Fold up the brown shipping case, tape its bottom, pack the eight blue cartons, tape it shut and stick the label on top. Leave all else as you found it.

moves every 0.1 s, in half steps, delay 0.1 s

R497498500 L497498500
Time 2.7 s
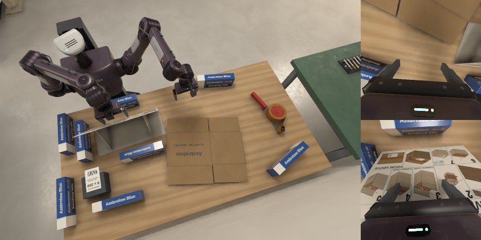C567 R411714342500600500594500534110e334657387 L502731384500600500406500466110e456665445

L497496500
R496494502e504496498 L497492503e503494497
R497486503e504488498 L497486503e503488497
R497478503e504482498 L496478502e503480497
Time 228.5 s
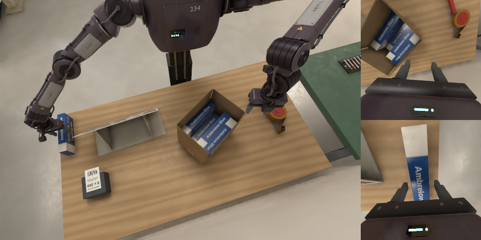C567 R321748335500600500404500472070e384641371 L570662326500600499600500492056e610577388

hold
R505496504500500500500
hold
R503496503
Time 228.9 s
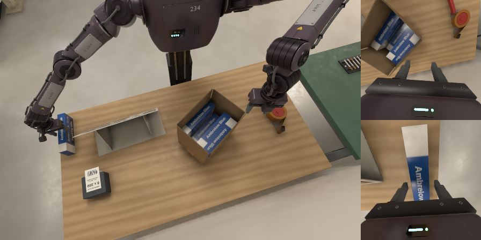C567 R321748335500600500404500472069e384641371 L570662326500600499600500492056e610577388

hold
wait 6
R502496504
hold
hold
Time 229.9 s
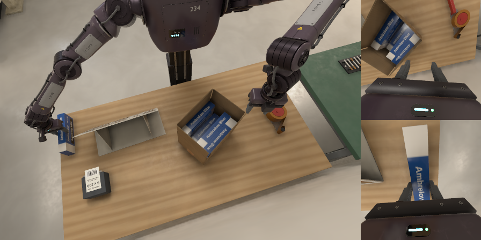C567 R321748335500600500404500472043e385641371 L570662326500600499600500492056e610577387

R503464503
R504430495499500502500
R511408473496500502500
R521400448496500502500
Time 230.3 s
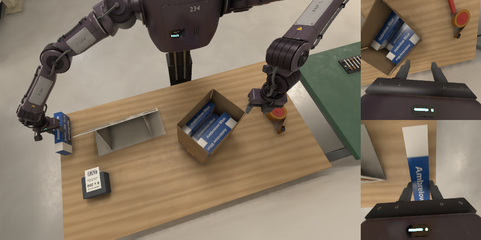C567 R321739334499600499404499471043e380632372 L569662326500600499600499492056e610577388

R527402424495502503500
R531408407492502507500
R533412398491500505500
R532414400491498505500
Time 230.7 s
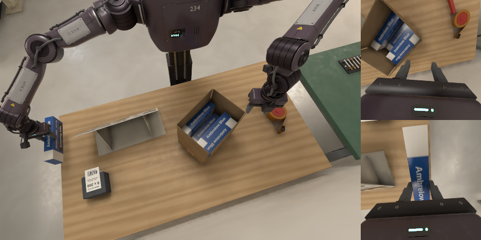C567 R326719316495600494404494472043e378619371 L570662326500600499600500492056e610577388

R535416402491496505500
R542416403489492507500
R554420405488484506500
R565426406485478506500
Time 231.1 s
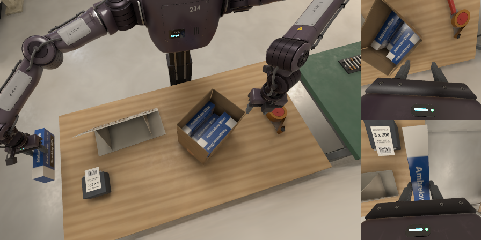C567 R334701293492599487406488468043e384614362 L570662326500600499600500492056e610577388

R570430407485474506500
R573432410485472506500
R580434413486472504500
R588436422489478504500
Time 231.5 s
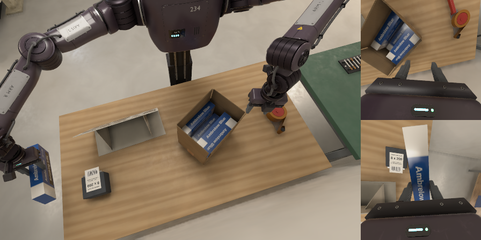C567 R349686272492596475415480452043e388607357 L570662326500600499600500492056e610577388

R605444443490490502500
R620454466494502498500
R626466494499512494500e506476499
R632474511502520491500
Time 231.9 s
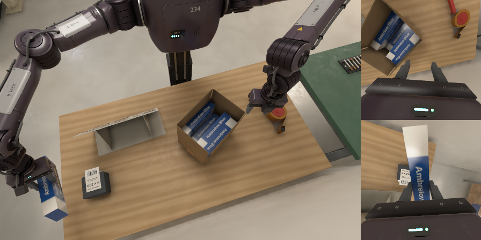C567 R372676260492595470417477449043e390602355 L570662326500600500600500492056e610577388

R633480517503526493500
R631482519505528491500
R634484518505526491500
R634484518505526491500e541478469
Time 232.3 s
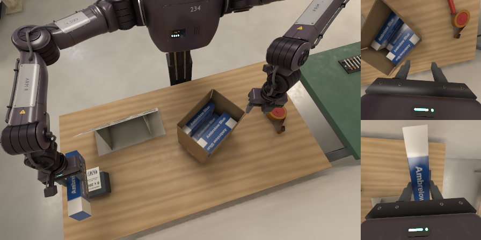C567 R401672263493596474408484466043e392599354 L570662326500600499600500492056e610577388

R636482519505528491500e552468465
R635480521505528491500e560462464
R632482524505528491500e564466465
R630482527505528491500e569466468
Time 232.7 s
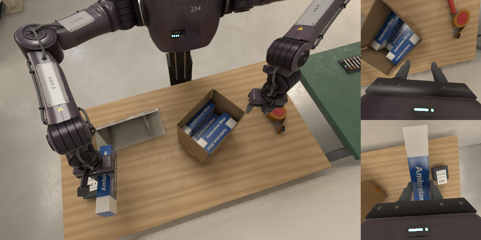C567 R430669266494598479402491485043e401593348 L570662326500600499600500492056e610577388

R626484538505528491500e565470473
R626486548505528494500e564472477
R619490563505528494500e562470483
R612492575505528494500e554472490
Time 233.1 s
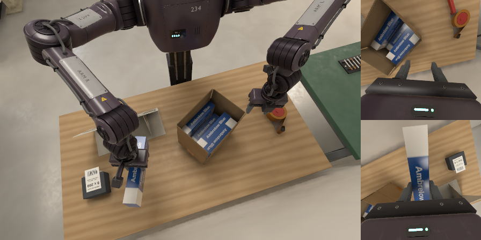C567 R459667275495599484400496507043e414585343 L570662326500600499600500492056e610577388

R603496586505530494500e552472493
R599496590507528495500e553472494
R597498593507528495500e556478494
R597498593505528497500e559480496
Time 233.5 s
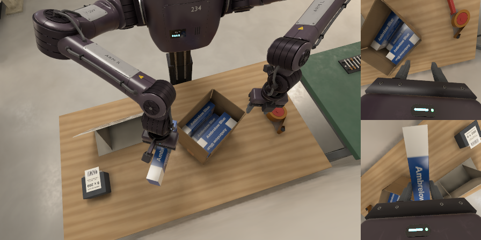C567 R482666293496599489404499528043e424578342 L570662326500600499600500492056e610577388

R597498593505528497500e565484496
R598498592507528495500e565494493
R598498592507528495500e569492497
R595498592507528495500e574492501
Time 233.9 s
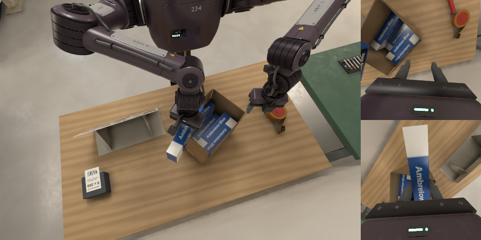C567 R504666313497600494412500548043e436575341 L570662326500600499600500492056e610577388

R594496591507528495500e571502501
R587498586505526497500e570512500
R567498567505520497500e557512500
R545498546503514497500
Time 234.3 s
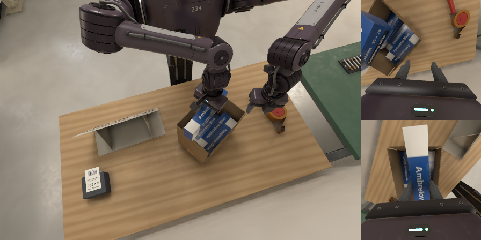C567 R524666332499600499424500565043e452575342 L570662326500600499600500492056e610577388

R520498523
R502496507501502498500
hold
hold
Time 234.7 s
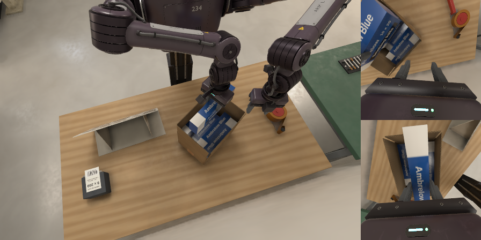C567 R529666336500600500427500568043e457576342 L570662326500600499600500492056e610577387

hold
R497498503
R495500503
R492500504
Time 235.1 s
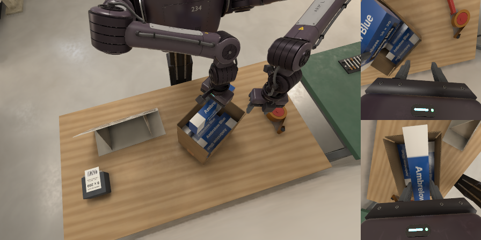C567 R529666336500600500427500568043e457576342 L570662326500600499600500492056e610577388

R492500501
R494498501
hold
hold
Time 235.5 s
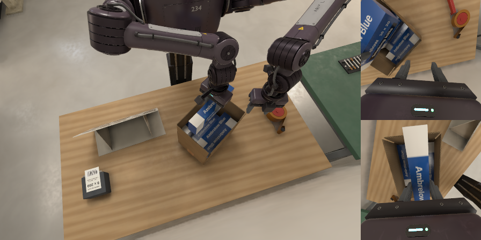C567 R528667336500600500427500568043e456576342 L570662326500600499600500492056e610577387

R497526503
R496560502
R494584501
R494594501
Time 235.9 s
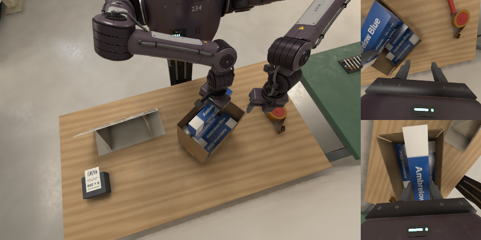C567 R528676336500600500427500568043e457580340 L570662326500600499600500492056e610577388

R494594501e521550486
R496584502
R496568505
R496552505
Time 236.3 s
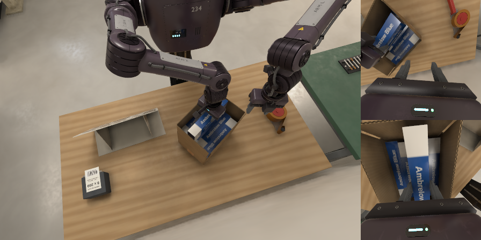C567 R527696335500600500427500568043e461591337 L570662326500600499600500492056e610577388

R496548502
R496548502
R496552502
R496556502
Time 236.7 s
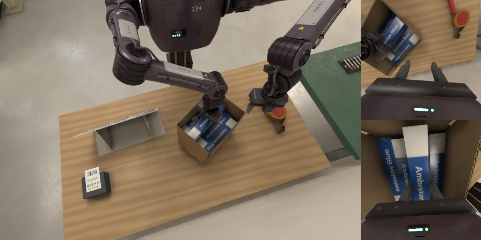C567 R527708335500600500427500568043e463598335 L570662326500600499600500492056e610577388

R499554502e517532501
R497544503498500499513
R497524503
hold
